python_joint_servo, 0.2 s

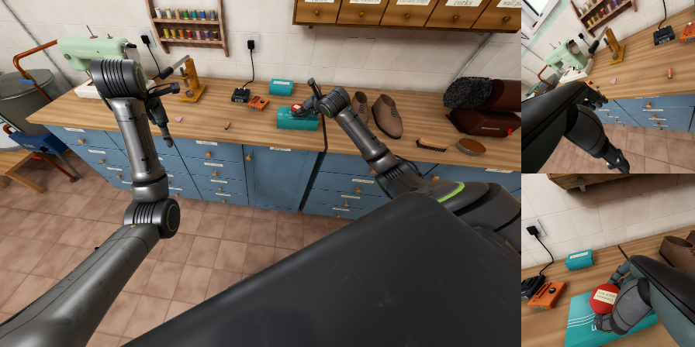R joints 18 48 109 20 -75 95, 709 -513 83, 62 32 -71, 47 -88 2, 43, tips 18 15 148, 18 98 149, 7 53 74, -12 51 66, -26 50 61. L joints 54 -10 100 -14 -115 12, 704 43 155, 0 0 -100, -100 0 0, 114, tips 18 13 147, 25 -124 148, 5 -124 149, -15 -125 145, -33 -123 122. Torso joints 623. Camera 124 -36 544, 55 -27 -79, -43 -90 0
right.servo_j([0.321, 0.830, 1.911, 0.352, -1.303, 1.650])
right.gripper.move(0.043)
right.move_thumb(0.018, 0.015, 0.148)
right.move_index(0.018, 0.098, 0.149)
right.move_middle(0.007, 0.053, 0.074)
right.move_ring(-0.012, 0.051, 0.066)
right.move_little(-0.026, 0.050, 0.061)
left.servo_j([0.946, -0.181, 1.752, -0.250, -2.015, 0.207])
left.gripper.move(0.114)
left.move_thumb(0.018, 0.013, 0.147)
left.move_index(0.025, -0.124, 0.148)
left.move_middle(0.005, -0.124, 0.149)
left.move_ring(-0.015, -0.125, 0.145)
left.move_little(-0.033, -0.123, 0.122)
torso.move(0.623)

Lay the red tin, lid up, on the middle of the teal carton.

right.servo_j([0.309, 0.817, 1.904, 0.338, -1.287, 1.645])
right.gripper.move(0.027)
right.move_thumb(0.018, 0.030, 0.147)
right.move_index(0.019, 0.085, 0.149)
right.move_ring(-0.012, 0.052, 0.066)
